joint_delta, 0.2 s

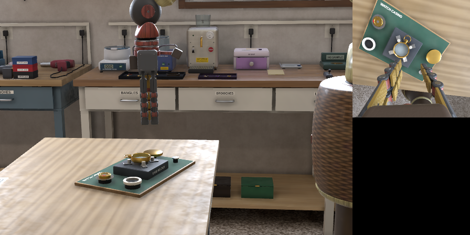R joints -39 34 22 76 0 49 9, 556 424 159, -1 -1 -100, 51 -86 1, 44. Torso joints 303. Camera -165 1702 492, 44 -87 -23, -90 -44 -2

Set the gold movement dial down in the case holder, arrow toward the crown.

R477579473414504528461500
